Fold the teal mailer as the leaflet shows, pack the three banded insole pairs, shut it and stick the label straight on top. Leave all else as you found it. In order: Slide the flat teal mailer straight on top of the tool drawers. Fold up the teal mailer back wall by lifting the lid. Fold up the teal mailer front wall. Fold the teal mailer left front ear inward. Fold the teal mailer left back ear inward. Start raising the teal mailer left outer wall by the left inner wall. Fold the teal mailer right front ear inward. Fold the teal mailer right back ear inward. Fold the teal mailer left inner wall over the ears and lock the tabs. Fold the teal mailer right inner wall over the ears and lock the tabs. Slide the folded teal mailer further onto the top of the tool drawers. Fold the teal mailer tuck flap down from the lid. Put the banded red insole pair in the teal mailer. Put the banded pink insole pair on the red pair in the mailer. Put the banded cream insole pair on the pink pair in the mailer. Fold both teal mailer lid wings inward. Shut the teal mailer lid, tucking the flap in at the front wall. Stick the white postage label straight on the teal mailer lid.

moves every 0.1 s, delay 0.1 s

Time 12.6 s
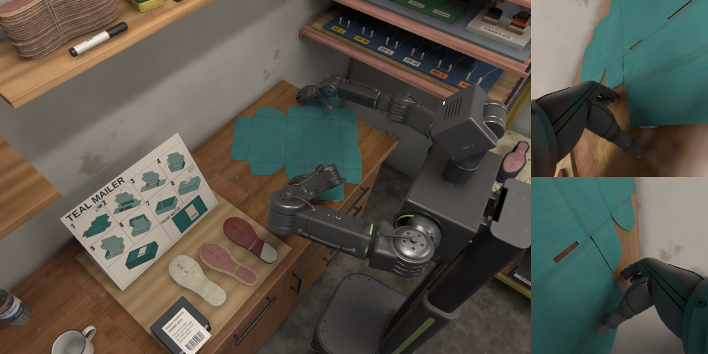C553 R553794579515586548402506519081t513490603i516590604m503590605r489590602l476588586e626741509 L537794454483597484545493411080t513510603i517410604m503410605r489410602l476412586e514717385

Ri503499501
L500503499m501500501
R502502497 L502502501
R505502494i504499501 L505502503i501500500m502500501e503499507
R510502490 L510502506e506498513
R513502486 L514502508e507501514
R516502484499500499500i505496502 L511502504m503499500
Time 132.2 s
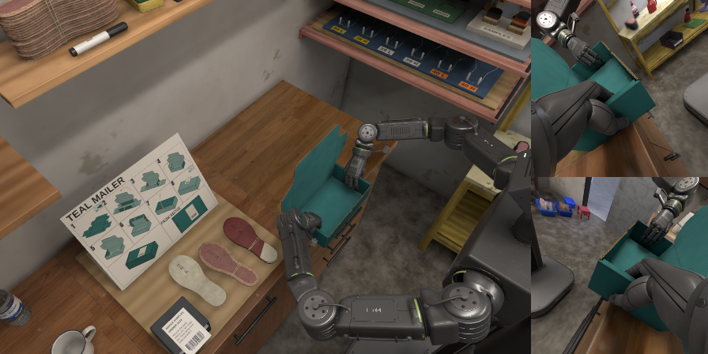C553 R586790460517597484437498422004t513531605i518547605m504547605r490547602l477546592e661730469 L541790410508600495434501425004t513469604i518452605m503452605r489452603l476453592e532734324

R501499522500502500500 L498499523500501500500
R501499530e490496498 L497499532500501500500
R501499530500502500500e485492499 L498499533
R501499526500502500500 L498499527
R501499516 L499499517
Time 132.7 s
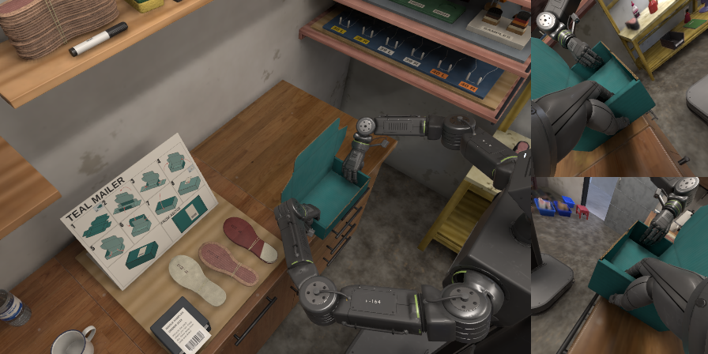C553 R586790469517597483436498423004t513531605i518547605m504547605r490547603l477546592e658729469 L540790420508600495433502426004t513469604i518452605m503452605r490452603l476453592e534734335

R501499507
L500499501501500500500
hold
L500499499500500500500t501481492r500504498
hold
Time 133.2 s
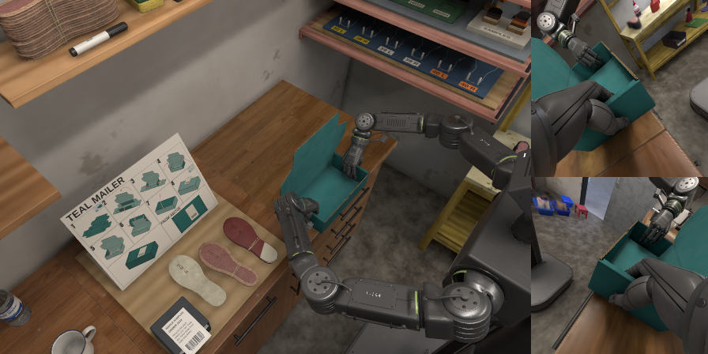C553 R587790473517597483435498424004t513531605i518547605m504547605r490547603l477546592e656728469 L540789424508600495432502427004t513469604i518452605m503452605r490452603l476453592e536734340

hold
hold
L501499498 B504502500
B513505500
Rt502523490i499491496r500496498l502496499 B524509500
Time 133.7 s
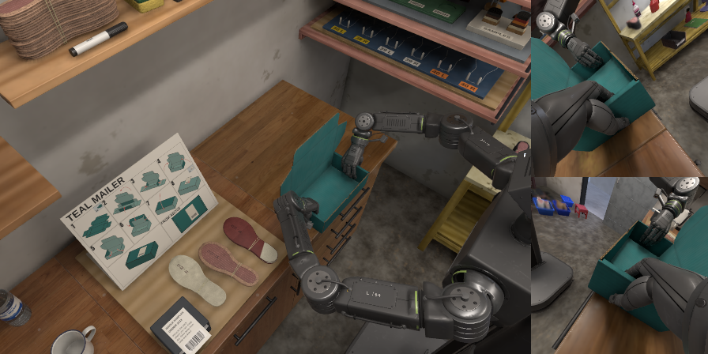C553 R586790473517597483435498424004t513531605i518547605m504547605r490547603l477546592e656728469 L540789424508600495432502427004t513469604i518452605m503452605r489452602l476453592e536734340

B535512500
B542515499
B547517499
B548518499
B547518500
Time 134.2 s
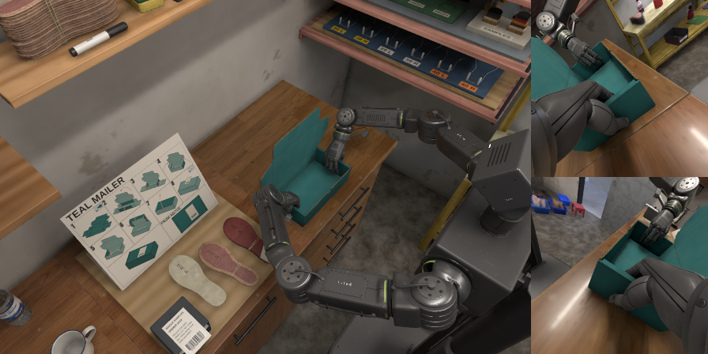C553 R568790481517597483435498424004t513531605i517548605m504547605r489547602l477546592e638728475 L522790432508600495432502427004t513469604i518452605m503452605r489452602l476453592e518734347

B542516500
B535513500
B525509499
B515506499
hold
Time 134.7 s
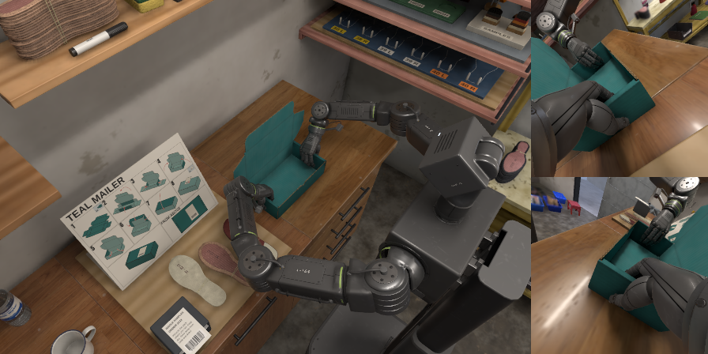C553 R548790488517597483435498424004t513531605i517547605m504547605r489547602l477546592e619728483 L502790439508600495432502427004t513469604i518452605m503452605r489452602l476453592e497734354

hold
hold
hold
hold
Rt501522491i500491497m500491496l500496498
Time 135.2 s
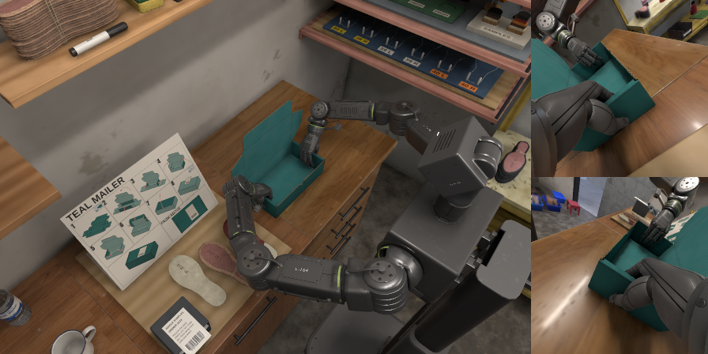C553 R548790488517597483435498424004t513531605i517548605m504547605r489547602l477546592e617728484 L501789439508600495432502427004t513469604i518452605m503452605r489452602l476453592e496734355

hold
hold
hold
R501498499500500500500t501513496i500495499m500495498r500498499l501498500 L501500499500500500500
R501496499t500501500i500499500m500499500r500499500l501500500 L501502499
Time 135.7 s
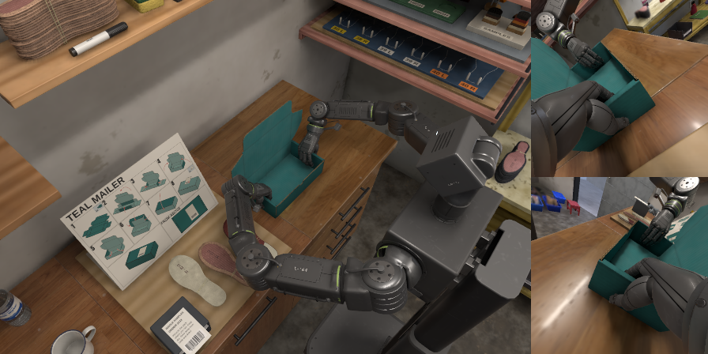C553 R548790489517597483435498424004t513531605i518547605m503547605r489547602l476546592e617728484 L501789440508600495432502427004t513469604i518452605m503452605r489452602l476453592e496734355

R500495499t500499500i500501500m500501500r500501500l500501500e497494500 L501503499
R500493499t500499500i500502500m500502500r500502500l499502500e497492501 L500503499
R501487499t500499499i500502499m500502499r500503500l500502500e500490502
R501477499t500498499i500503499m500503499r500503500l500503500e503488503 L500503499
R500462499500502501500t500493500i500507500m500507500r500508500l501507499e510482505
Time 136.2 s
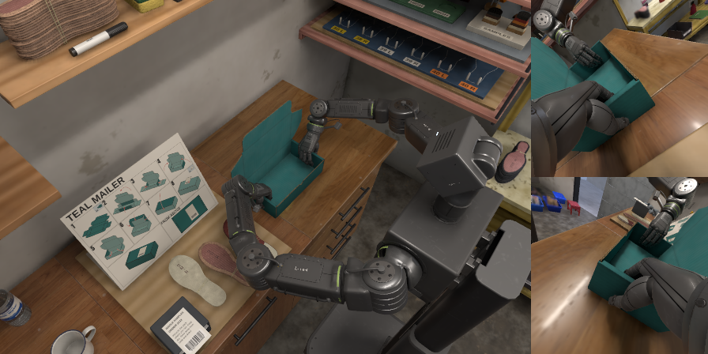C553 R548788489517597483435498424010t512528605i518550605m503549606r489549602l476548592e617726484 L501790440508600495431502427004t513469604i518452605m503452604r489452602l476453592e496735356

R499451498500505501500t500488500i500512500m500512500r501508500l499514500e513477507
R499452498499513503500t500485500i500516500m500515500r501511500l500518500
R499462498498521504500t500483500i499518500m500516500r500514500l498519500
R500473498497526505500t500483499i499518500m500516500r500519500l500517498
R500479498497528506500t500482500i500518500m500518500r500517501l501514496
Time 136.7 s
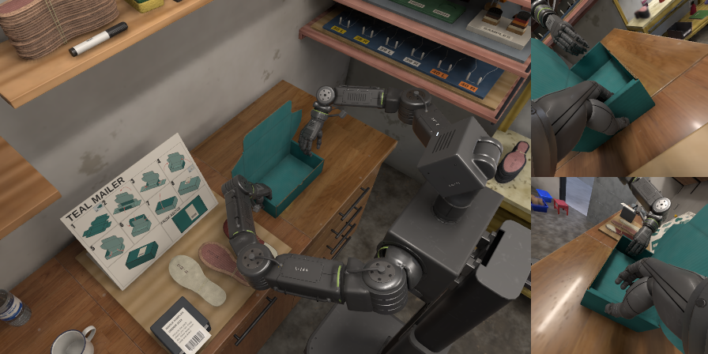C553 R547771488512598481426496433043t512512605i518568605m503566605r490563603l476569593e625718487 L501790440508600495431502427004t513469604i518452605m503452604r489452602l476453592e496735356

R500483498498528506500t500483499i500515499m500518500r500520499l501513494
R499484498498528506500
R499485498498528506500r500509499
R499485497498528507500
R498484497498528507500t500499500
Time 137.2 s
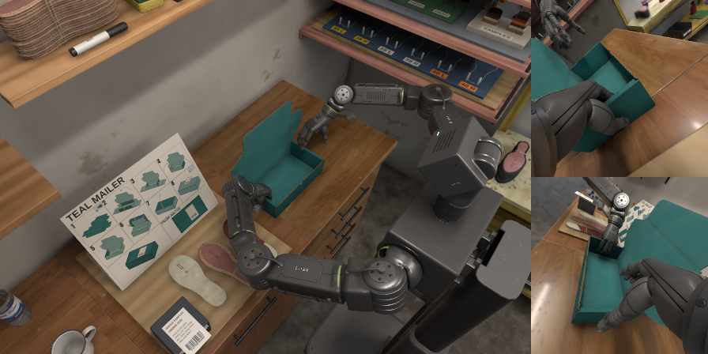C553 R546763488494597477406487469081t512491604i518589604m503589606r490589602l477585587e641715488 L501790440508600495431502427004t513469604i518452605m503452604r489452602l476453592e496735356

R498484497498528508500l500502499
R497484497499528510500
R496483496500527511500 Lt501482493m501505498r501503499l500503499
R494482496502525514500
R493481495503523516500
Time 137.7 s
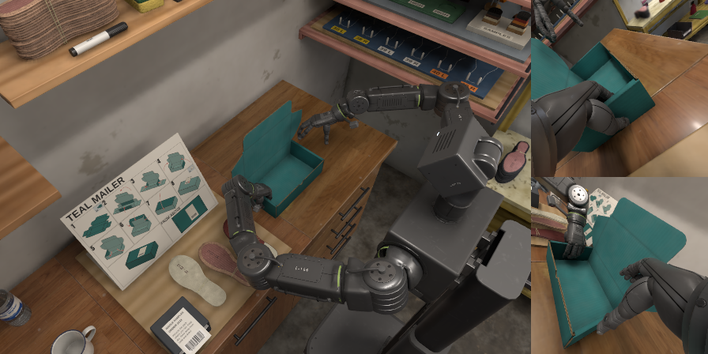C553 R545757488473595483404475509081t512490603i518589604m503589606r490590602l477588586e652711486 L501790440508600495431502427004t513469604i518452605m503452604r489452602l476453592e496735356

R491480495506520519500 L500503498
R489480495508517521500
R487480496511514523500
R486480497512512524500
R485480497513511525500
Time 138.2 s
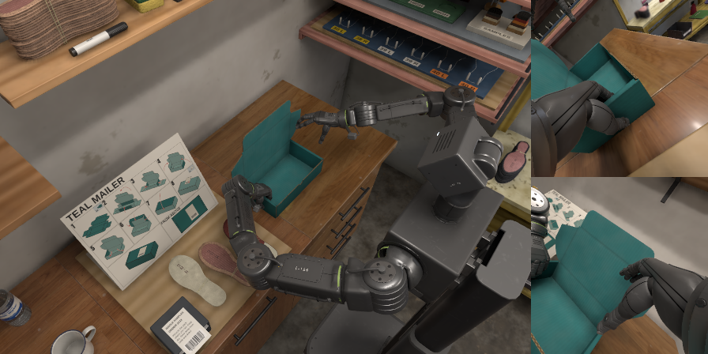C553 R540748487447585502420449531081t512490603i518589604m503589606r490590602l477588586e657716485 L501790440508600495432502427004t513469604i518452605m504452604r490453602l476454592e496735356

R485481498514511525500
R485482498514511525500
R485482498514511524500e481535495 Lm500504498r500502499l502503499
R485483498514511524500e477534494
R485483498513511524500
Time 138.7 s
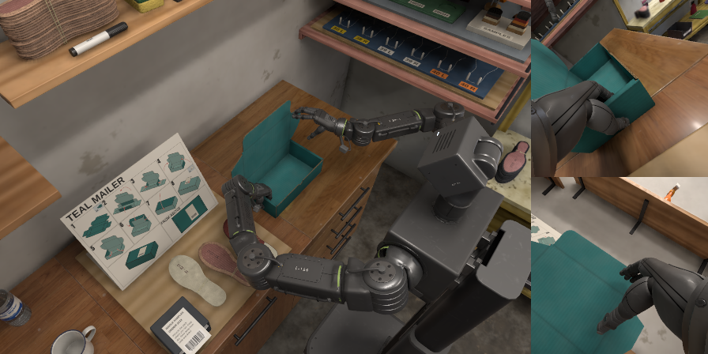C553 R533739487423558527448419528081t512490603i518589604m503589606r490590602l477588586e653731483 L501790440508600495432502427004t513469604i518452605m504452604r490453602l476454592e496735356

R485484498513511524500
R486486498512510521500
R490490498508507515500
hold
hold
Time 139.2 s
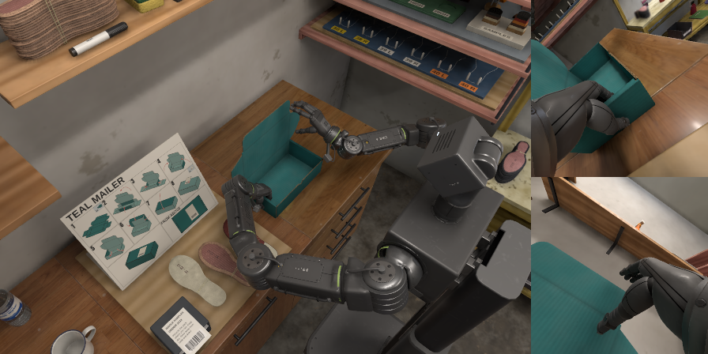C553 R527732487415526546480404517081t512490603i518589604m503589606r490590602l477588586e643744480 L501790440508600495432502427004t513469604i518452605m504452604r490453602l477454591e496735356

hold
hold
hold
R488502508502499501500
R477503517503498503500
R472505521504498504500e475505498
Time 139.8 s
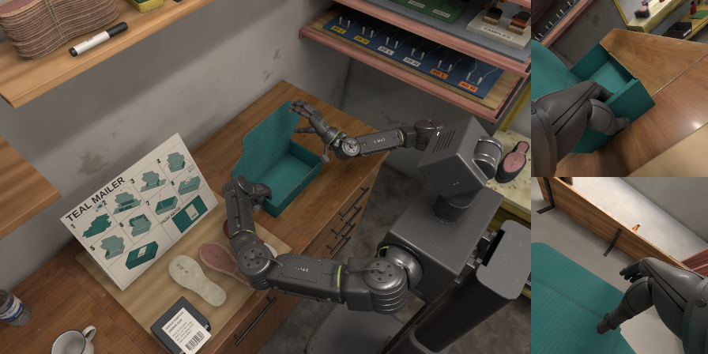C553 R526732487415523547483403516081t512490603i518589604m503589606r490590602l477588586e641745479 L501790440508600495432502427004t513469604i518452605m504452604r490453602l477454591e496735356

R476507518504499504500
R485510512504500504500
R492512506504500505500
R498512501504500506500
R502511497506500507500
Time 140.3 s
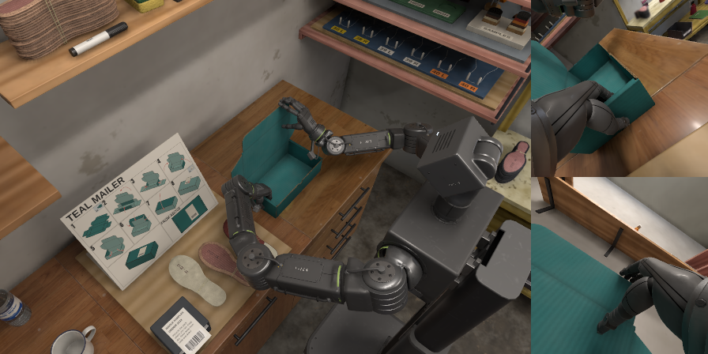C553 R517735495413515547488401510081t512490603i518589604m503589606r490590602l477588586e633747478 L501790440508600495432502427004t513469604i518452605m504452604r490453602l477454591e496735356

R506510494507500508500
R509510492507500508500 Ll500501500
R512511488i500495502r500497501
R516513486500500501500m501495500r500495501
R520516483494500493500i500492503m501493501 Ll501503499
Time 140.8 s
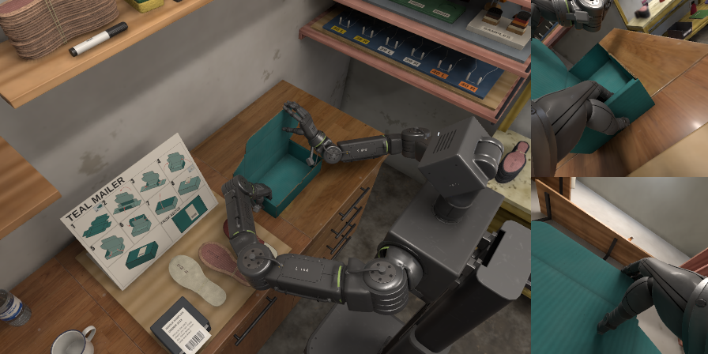C553 R520737492412500548500400500081t512490603i518594602m503594605r489595601l477588586e632751476 L501790440508600495432502427004t513469604i518452605m504452604r490453602l476454592e497735356

R522519481489500487500i500490504m501491501r500491503
R522523481485500482500i499487505m500489502r500489504
R519528483484500480500i499484506m500486503r500487505
R514533487483499479500i499481507m500483504r500484505e521491503
R510530491483500480500i499483505m500486502r500486504 Lt500482493i499513495r500501500l501501500
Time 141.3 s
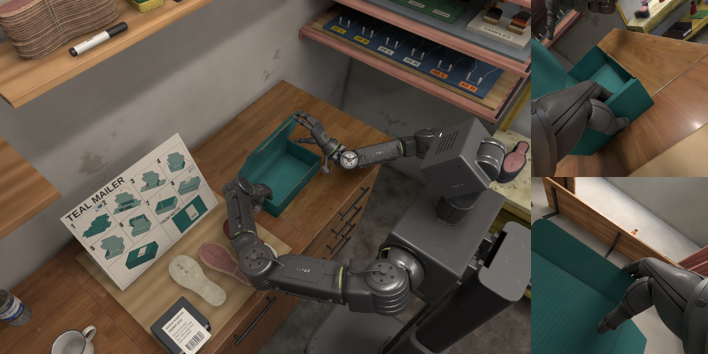C553 R529744484414520547484402514081t512489603i518595602m504594604r490595600l477588586e644751476 L501790439508600495432502427004t513469604i518451605m504452604r490453602l476455591e497735356

R506529494483500480500i499488503m500491501r500491502
R501529498484500481500i499493502
R495527504489499486500i500497501m500498501r500498500
R490524508i500499500m499500500r499500500
R489518508498500497500i500502499m499500500r499502500
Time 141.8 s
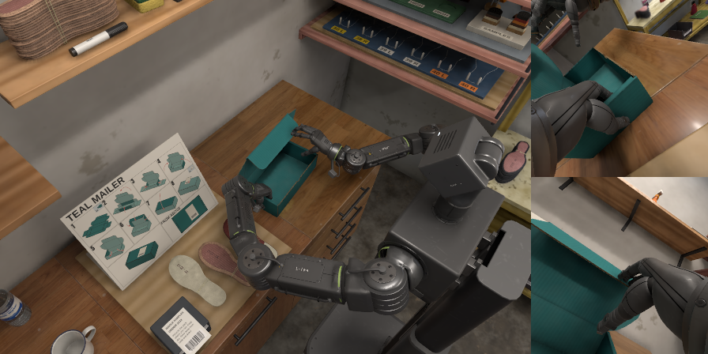C553 R531757482423552538460415535080t512490603i517580607m504584606r490583604l477588586e647747477 L501790440508600495432502427004t514468604i518451605m504452604r490454602l477456591e497735356

Ri500505499r500503499 Lt498483493r500501500
R504496495i500509498m499498501r500504499
R517480486i500509497r500504499
R527464480499500499500i500506498r500504499e520478509
R531454479499500498500m500497501
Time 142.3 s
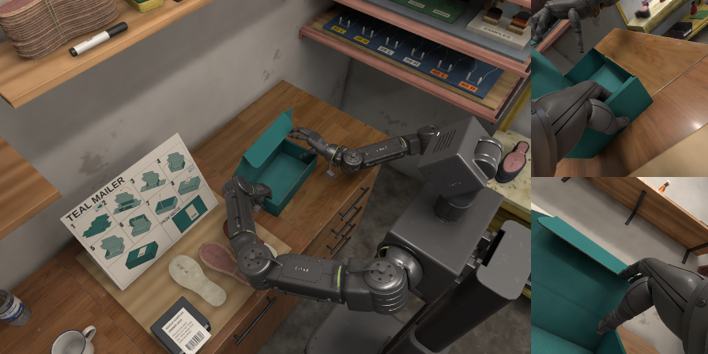C553 R531759483425554537458417536081t512490603i517586605m503589606r489588603l477588586e647748477 L501790440508600495432502427004t514468604i518451605m504452604r489454602l477456591e497735356

R535457484497500496500m500501500
R536468489496500495500m500503499
R527482494m500503499
R515491497
R505497498500500499500
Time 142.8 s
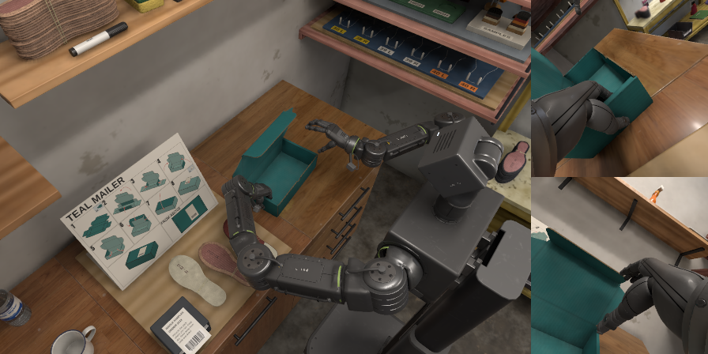C553 R545745477427559535454421540081t512490603i517589604m503589606r489590602l477588586e658736480 L501790440508600495432502427004t514468604i518451605m504452604r489454602l477456591e496735356

R501499499
hold
hold
Lt497483493i499513494r501502499
hold
hold
hold
Lr500501500
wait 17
Lt496483493m500503499l499500500
hold
hold
hold
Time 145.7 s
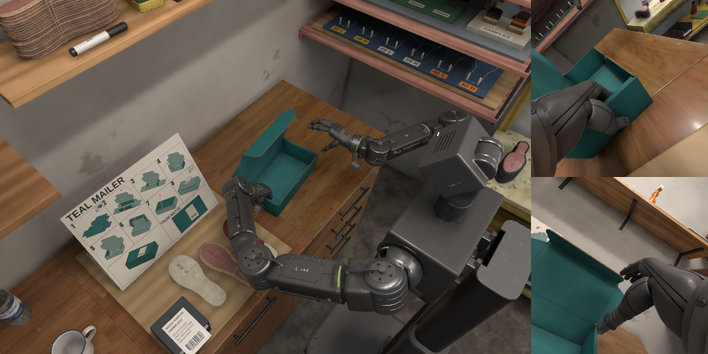C553 R546744476428560535453421540081t512490603i517589604m503589605r489590602l477588586e659735480 L501790440508600495432502427004t513468604i518451605m504452604r490454602l477456592e496735356

hold
hold
hold
hold
Lt496483493l501500500
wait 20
L500501499500502500500
L500500499500505500500
L500499499500508500500
L501500499500510500500
L501500499500510500500
L502500499500509500500
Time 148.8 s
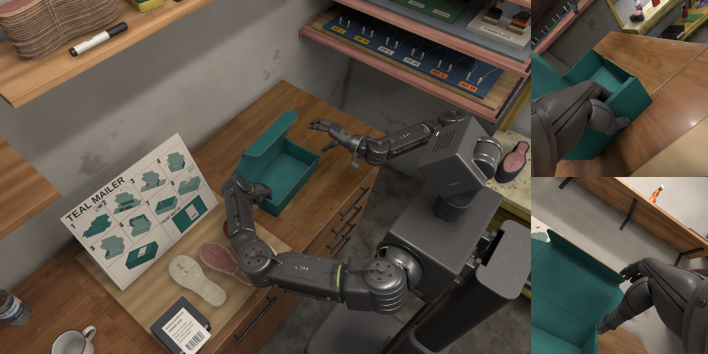C553 R546744476428560535453421540081t512490603i517589604m503589605r489590602l477588586e659735480 L501790440508600494427502432004t513469604i518451605m504452604r490454602l477456592e497735358

L501500498500506500500
hold
hold
L501500499
hold
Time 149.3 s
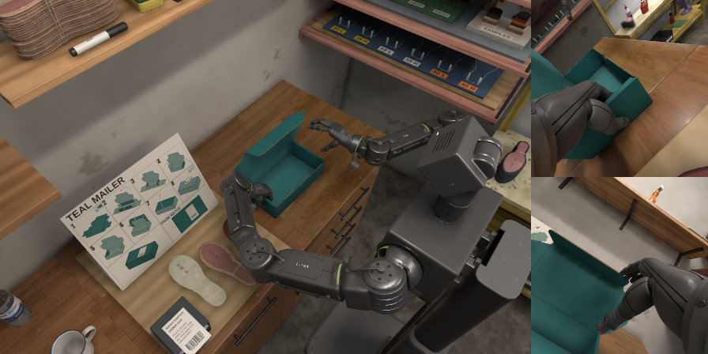C553 R546744476428560535453421540081t512490603i517589604m503589605r489590602l477588586e659735480 L501790440507600494422502438004t513469604i518451605m504452604r490454602l477456592e498735360

hold
R500499499
hold
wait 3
R504503509491499499500t500507501i500493501m501497500r500496500l500498501 L501498499t498488495i499509497m500502499l500499500
R508506519481498498500t500513501i500488501m501491500r500491500l500493503 L501496499t499496499i500503499m500501500r500501500l500499500
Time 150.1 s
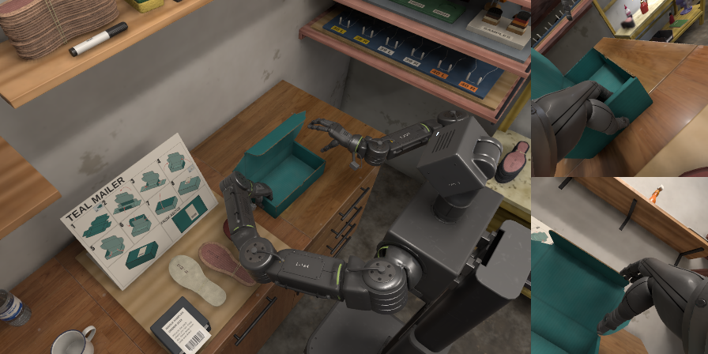C553 R546744476428560534453421540081t512490603i517589604m503589605r489590602l477588586e659735480 L501790440507600494422502438004t513469604i518451605m504452604r490454602l477456592e498735360

R512510529472497497500t500515501i500486501m500488500r500488500l500492504 L500495499t500501500i500499500m500499500r500499500
R515511533468497496500t500512500i500488500m500488500r500488500 L501493499t500501500i500499500m500499500r500498500l500499500
R516512536466497496500t500512500i500488500m500488500r500488500l500493503 L501491499t500502500i500498500m500498500r500497500l500498500
R516512537465497496500t500513500i500489500m500488500r500488500l500489502 L501485499t500502500i500498500m500497500r500497500l500497500
R516513537465497496500t500507500i500490500m500488500r500488500l500485501 L500470499t500507500i500494500m500494500r500492500l500495500e493479499
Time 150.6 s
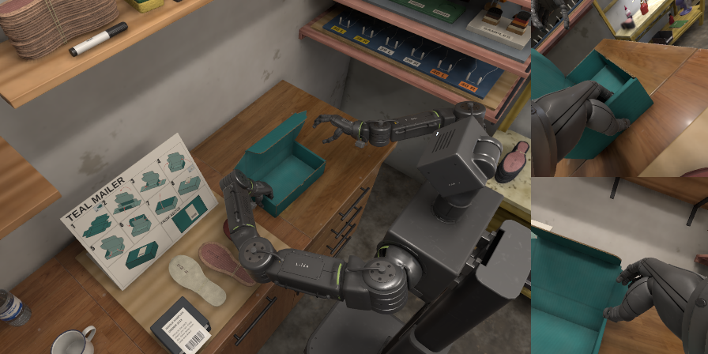C553 R551749489430572503448446566048t513510605i517568605m504572605r489572602l477577591e668725479 L501787440507600494421502438010t513472604i518449605m504450605r490451602l477454592e498734360

R515513536465497496500t500504500i500495500m500493500r500495500l500488500 L498456497t500512500i500489500m500488500r500490500l499486501e490468496
R511510534468498498500t500503500i500496500m500495500r500495500l500496500 L490456487t500516500i500484500m500484501r500486500l499483501e487464489
R506506533471500501500m500496500r500496500l500497500 L482465477t500517500i500482500m500483501r500484500l499478500e488470482
R498503533474501505500t500501500m500499500 L473477466t500518500i500482500m500483500r500481500l498479497e489477474
R484498538475504511500t501507499i500496499m500497499 L464487455t500517500i500484500m500483500r500485500l500483496e490479467
